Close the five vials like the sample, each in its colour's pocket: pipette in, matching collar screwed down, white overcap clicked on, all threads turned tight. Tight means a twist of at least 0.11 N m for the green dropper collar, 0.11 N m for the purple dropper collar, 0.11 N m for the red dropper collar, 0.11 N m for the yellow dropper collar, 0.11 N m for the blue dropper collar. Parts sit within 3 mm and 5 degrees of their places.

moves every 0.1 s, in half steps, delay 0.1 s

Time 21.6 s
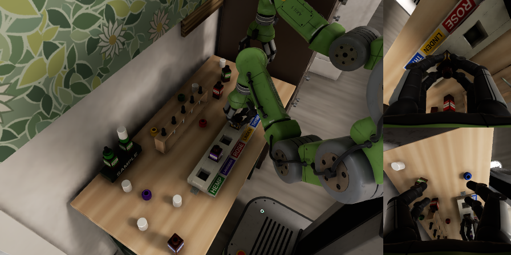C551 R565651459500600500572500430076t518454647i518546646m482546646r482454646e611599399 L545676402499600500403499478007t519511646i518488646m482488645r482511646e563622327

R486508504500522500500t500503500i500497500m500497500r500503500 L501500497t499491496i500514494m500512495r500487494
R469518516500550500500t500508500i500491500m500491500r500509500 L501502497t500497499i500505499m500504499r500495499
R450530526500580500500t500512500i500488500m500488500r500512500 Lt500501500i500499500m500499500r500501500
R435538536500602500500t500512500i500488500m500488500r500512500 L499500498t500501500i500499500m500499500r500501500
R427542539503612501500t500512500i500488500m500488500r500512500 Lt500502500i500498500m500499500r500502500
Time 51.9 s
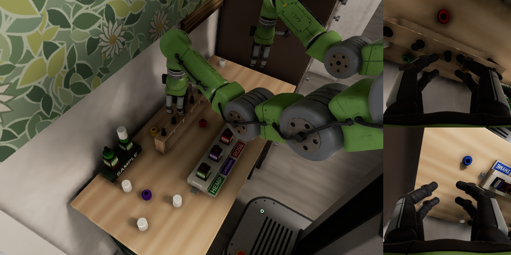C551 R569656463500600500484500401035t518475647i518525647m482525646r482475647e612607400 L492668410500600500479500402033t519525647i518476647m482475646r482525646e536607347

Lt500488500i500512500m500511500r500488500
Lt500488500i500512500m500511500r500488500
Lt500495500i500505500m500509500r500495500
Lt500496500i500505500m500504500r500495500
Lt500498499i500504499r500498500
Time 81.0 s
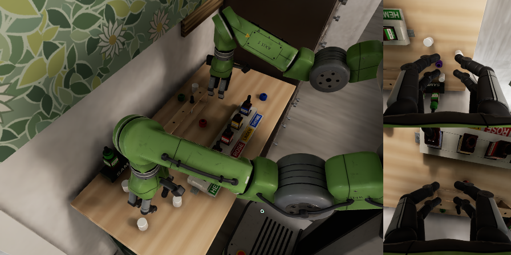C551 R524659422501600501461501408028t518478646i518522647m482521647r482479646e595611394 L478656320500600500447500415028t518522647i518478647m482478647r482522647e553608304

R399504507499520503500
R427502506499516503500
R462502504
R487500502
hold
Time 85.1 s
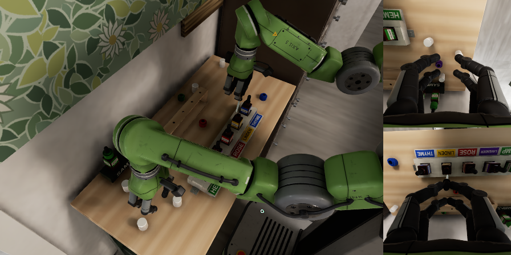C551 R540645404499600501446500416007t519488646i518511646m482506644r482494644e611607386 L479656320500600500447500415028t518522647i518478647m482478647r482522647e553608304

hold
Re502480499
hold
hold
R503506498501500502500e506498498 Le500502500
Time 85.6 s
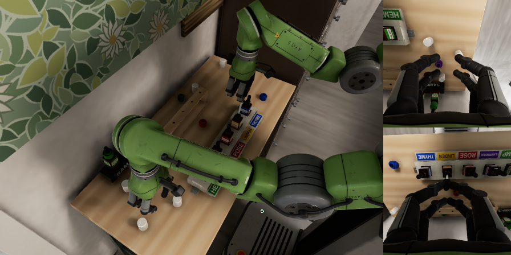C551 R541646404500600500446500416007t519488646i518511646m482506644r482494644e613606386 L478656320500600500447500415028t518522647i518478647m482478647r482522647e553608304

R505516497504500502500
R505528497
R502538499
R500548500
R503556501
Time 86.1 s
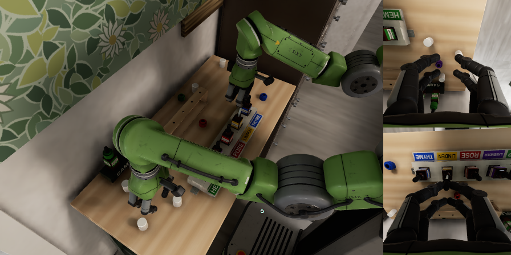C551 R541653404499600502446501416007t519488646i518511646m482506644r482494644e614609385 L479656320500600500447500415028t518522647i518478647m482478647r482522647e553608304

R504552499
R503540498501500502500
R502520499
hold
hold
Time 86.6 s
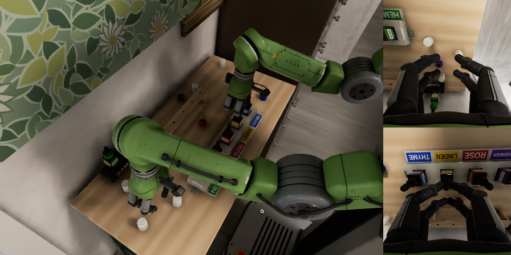C551 R541663404499600502446502416007t519488646i518511646m482506644r482494644e616614385 L479656320500600500447500415028t518522647i518478647m482478647r482522647e553608304

R503500501t500507497i501489495m500493497r500506497
Rt500503499i500496499m500498499r500502499
Rt500499500i500501500m500501500r500499500
Rt500499500i500501500r500499500
R502498499t500498500i500502500m500502500r500498500
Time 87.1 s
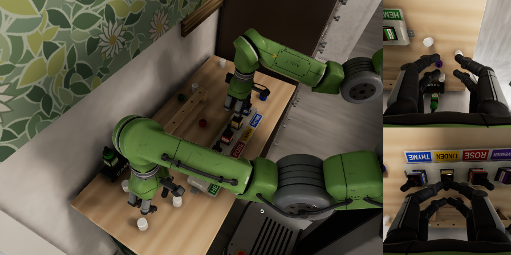C551 R541664404499600502446502416010t519486646i518512646m482507645r482493644e616614385 L478656320500600500447500415028t518522647i518478647m482478647r482522647e553608304

R502494499500498500500t500498500i500502500m500502500r500498500
R497482499500488500500t500494500i500506500m500508501r500492501
R493470500500470500500t500489500i500511500m500515501r500485501
R483472499500438500500t500487500i500514500m500518502r500482502
R471480500499406498500t500491500m500515501r500486501
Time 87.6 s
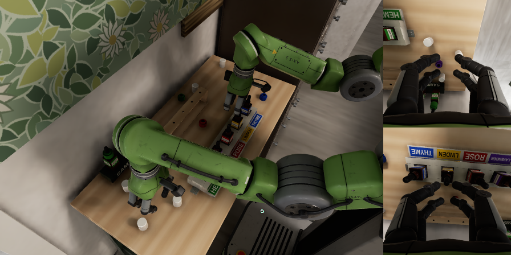C551 R540659404499600502461502408026t519478647i518520646m482517645r482483645e615613385 L479656320500600500447500415028t518522647i518478647m482478647r482522647e553608304

R467488501499390498500i500507500m500509501r500491501
R464494500500386500500
R464500500498386501500
R466502499500386500500
R467506501500386500500
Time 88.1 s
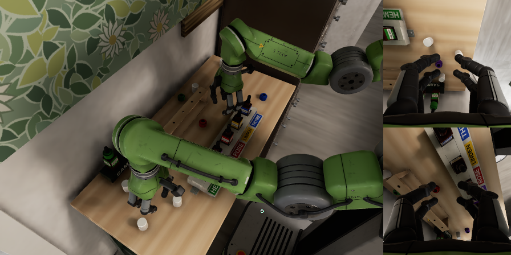C551 R530658404499600500557500418042t519471647i518529646m482528647r482471647e606608387 L478656320500600500447500415028t518522647i518478647m482478647r482522647e553608304

R467512501500386500500
R467520501500386500500
R466532499500388500500
R467554498501394502500e469494504 Le498502501
R471572500501404502500
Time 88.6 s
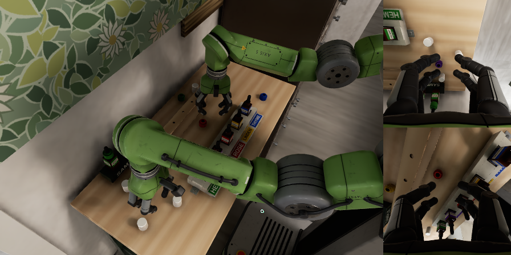C551 R520664404501600499600499508042t519471647i518529646m482528647r482471647e597604389 L479656320500600500447500415028t518522647i518478647m482478647r482522647e553608304

R483574499499436503500
R494562499499470503500
R501538502501490502500
R503514501
hold
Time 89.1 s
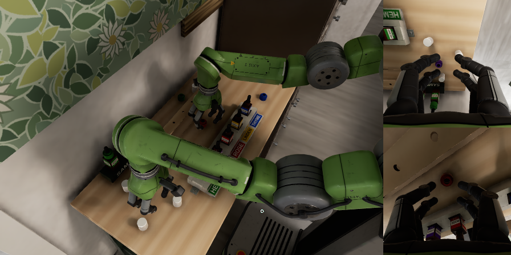C551 R517679404501600500588499547042t519471647i518529646m482528647r482471647e592606389 L478656320500600500447500415028t518522647i518478647m482478647r482522647e553609304

hold
hold
R503514501
R503528501
R503534501
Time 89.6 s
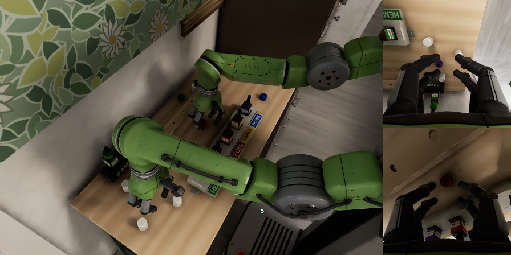C551 R517681404501600500588499547042t519471647i518529646m482528647r482471647e592606389 L478656320500600500447500415028t518522647i518478647m482478647r482522647e553609304

R503530501499500503500
R503518501
R502504499
hold
hold
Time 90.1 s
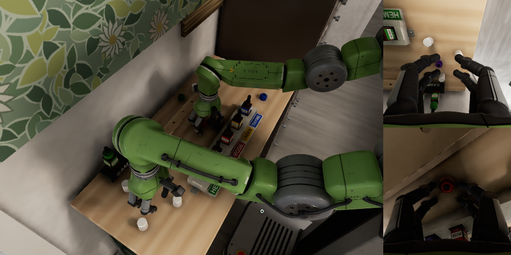C551 R517686404500600500588500547042t519471647i518529646m482528647r482471647e591608389 L478656320500600500447500415028t518522647i518478647m482478647r482522647e553609304

Rt500503500i500497500m500497500r500503500
Rt500508500i500492500m500492500r500508500
Rt500501500i500498500m500498500r500502500
Rt500506499i500490498m500490498r500510498
Rt500503500i500497500m500497500r500503500
Ri500496500m500496500r500504500
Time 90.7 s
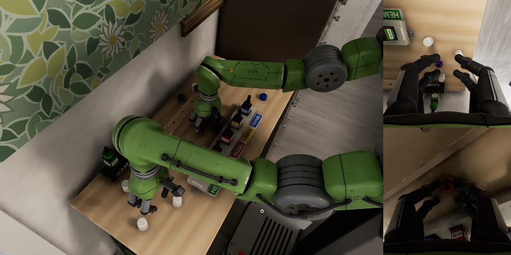C551 R517686404500600500588500547033t519475646i518524646m482523646r482476646e592608389 L478656320500600500447500415028t518522647i518478647m482478647r482522647e553609304

Rt500501501i500501501m500498501r500502501
R503500501t500504499i500492498m500493498r500507498
Rt500510496i500483494m500485494r500515494
Rt500515494i500478491m500480491r500520491
R502494499i500480492m500485493r500515493
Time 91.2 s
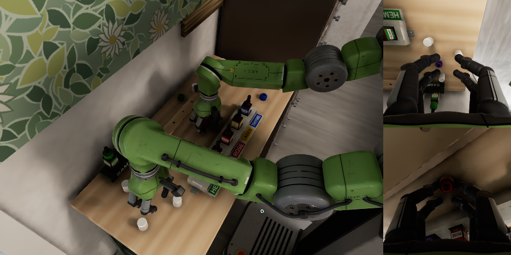C551 R517686404500600500588500547024t519479646i518519646m482514645r482486644e592608389 L478656320500600500447500415028t518522647i518478647m482478647r482522647e553609304

R502470499t500516494i500479491m500490496r500510496
R503440498500498500500t500515495i500480493m500493498r500507498
R510406493500490500500t500514495i500481493m500494498r500506498
R519382485500478500500t500513496i500482494m500495499r500505499
R537382468499456498500t500511496i500484494m500497499r500503499
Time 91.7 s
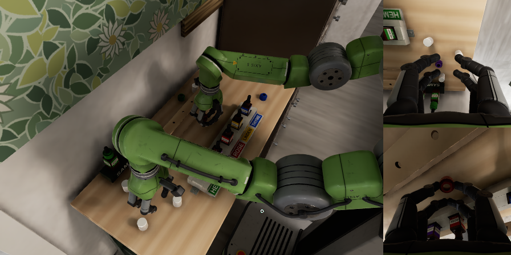C551 R517675403499600500587501549022t519481646i518519646m482506642r482494642e594605389 L478656320500600500447500415028t518522647i518478647m482478647r482522647e553609304

R555400453501432497500t500510497i500486496m500499500r500501500
R572438438501412497500t500508497i500488496m500501500r500499500
R579476431499402498500t500507498i500490497m500502501r500497501e573500483
R569502442499416498500t500506498i500491497m500503501r500496501e562514488 Le498496501
R550512460499440498500t500505498m500503501
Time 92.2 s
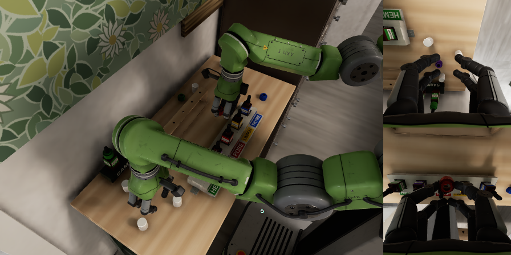C551 R532654390499600500541500591023t519480646i518520646m482507643r482492643e609599384 L479656320500600500447500415028t518522647i518478647m482478647r482522647e553609304

R528510477499466498500i500492498m500503501r500497501
Rt500506498i500491498r500499501
R503500498499498498500t500509497i500488496m500498499r500503499
Rt500510497i500486495m500495498r500505498
hold
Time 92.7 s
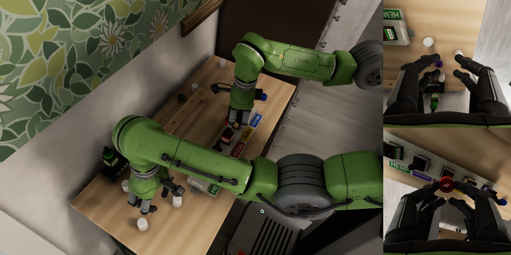C551 R538656384500600500513500599024t519480646i518519646m482510644r482489644e616600383 L478656320500600500447500415028t518522647i518478647m482478647r482522647e553608304

Rt500509497i500487495m500498499r500502499
R503502501t500507498i500489497m500501501r500499501
R502512499502500503500i500490497m500502501r500498501
R501524497502500506500m500502501
R503534498t500506498i500491497m500502501r500498501
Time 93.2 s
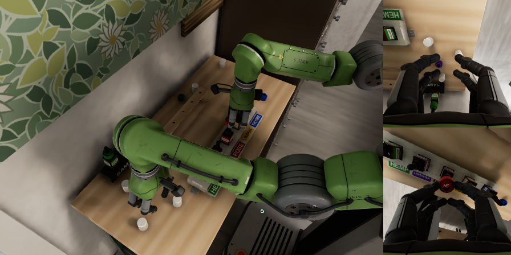C551 R538657384499600500513500599024t519480647i518519646m482508643r482492643e616601383 L479656320500600500447500415028t518522647i518478647m482478647r482522647e553608304

R503538501i500492497m500503501r500498501
R503540501i500492498r500498501
R502536499t500505499
R502520499501502502500t500506498
R503508498500510500500
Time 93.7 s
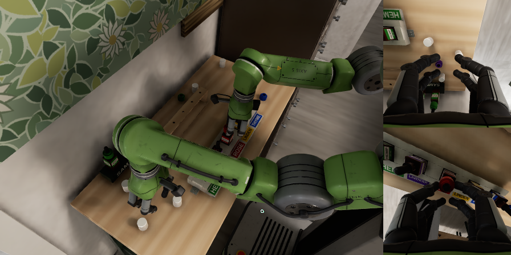C551 R538666384497600500513500599024t518480646i518519646m482511644r482489644e617605383 L479656320500600500447500415028t518522647i518478647m482478647r482522647e553608304

R502506496500532500500
R500506493500558500500i500491497m500499499r500501499
R495502489500584500500t500506498i500489496m500498499
R493500486500602500500
R491500487500610500500t500507498i500488496m500498500r500502500
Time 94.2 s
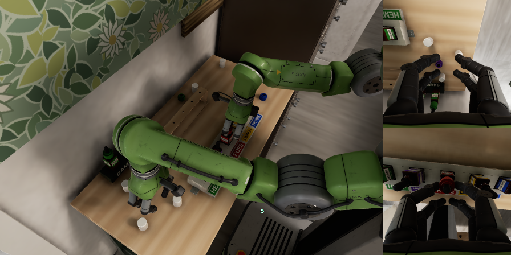C551 R538667383497600502551500586024t518480646i518520646m482510644r482490644e617607383 L478656320500600500447500415028t518522647i518478647m482478647r482522647e553608304

R489500491500610500500t500508498i500487496m500497499r500503499
R486500493500610500500
R485500496500612500500i500488496r500501500
R486500500500612500500t500507498i500489497m500501501r500499501
R486500504500612500500t500506498i500491497m500503501r500497501
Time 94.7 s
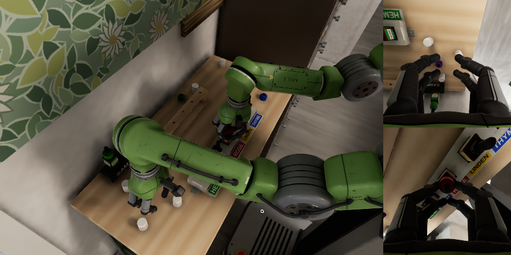C551 R534668380500600503600500502023t518480646i518520646m482507643r482492643e611610383 L479656320500600500447500415028t518522647i518478647m482478647r482522647e553608304

R486500507500612500500t500505498i500492497m500504501r500497501
R488500511500610500500t500504499i500493498m500504501r500496501
R492500513500610500500t500503499m500503501
R494498516500612500500t500505498i500490497m500499500r500500499
R497500517501612502500t500507498i500489496m500497499r500503499
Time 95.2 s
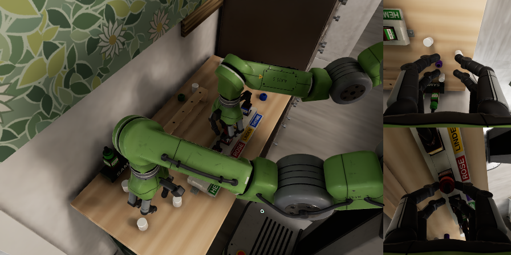C551 R530668382503600502554500416024t518480646i518520647m482512644r482488644e605613383 L478656320500600500447500415028t518522647i518478647m482478647r482522647e553608304

R499500517501612502500t500508498i500487496m500495499r500504499
R504500517500610500500t500509497i500486495m500495498r500505498
R508500516500610500500r500503499
R510500515500612500500t500508498i500489496m500500499r500501500
R513498513500612500500t500506498i500490497m500502501r500498501
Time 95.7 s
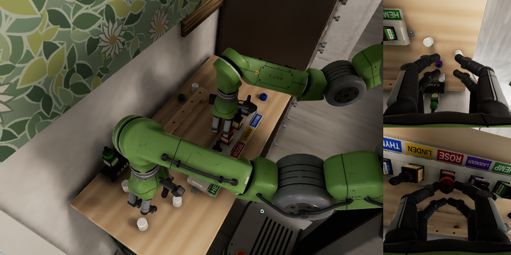C551 R530668387503600499456500410023t518480646i518519646m482507643r482492642e605617384 L478656320500600500447500415028t518522647i518478647m482478647r482522647e553608304

R516498509500610500500i500491497m500503501r500497501
R517500508500610500500t500505498i499492497m500503501r500497501
R519500504500612500500m500503501
R520500501501612502500t501506498i499491497m500501500
R519500497501610502500t501508497i499489496m500498499r500502499
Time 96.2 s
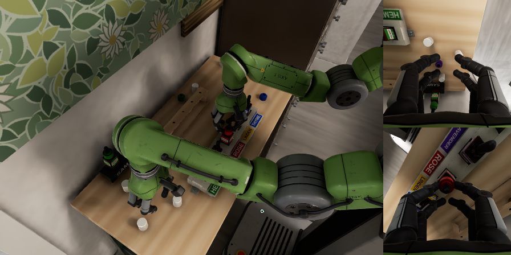C551 R534668389501600497400500491024t518479646i518519646m482510644r482490644e609620385 L479656320500600500447500415028t518522647i518478647m482478647r482522647e553608304

R517500493500604500500t500510497i499487495m500495498r500505498
R511500495499566498500t500510497i499486495m500495498
R503500498500524500500t500511497i499485495m500495499r500505499
R502498499500504500500t500510497i499485495m500497499r500502499
Rt500509498i499486496m500499500r500501500
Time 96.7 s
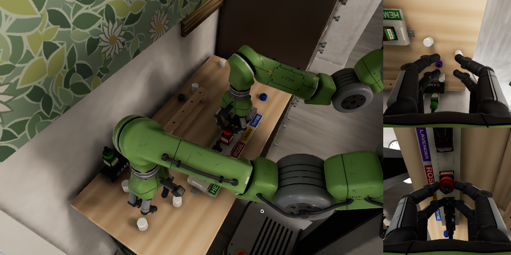C551 R537668388498600498418500558023t518480646i518519646m482507642r482493643e613623384 L479656320500600500447500415028t518522647i518478647m482478647r482522647e553608304

Rt500507498i499488496m500501500r500499500
Rt500505499i499492498m500502501r500499501
Rt500502499i500497499m500501500r500499500
R503498501t500500499i500501500m500499500r500500499
Rt500499500i500501500m500500499r500499500
Rt500498500i500502500m500501500r500498500
R500500500t500497500i500502499m500503500r500497500
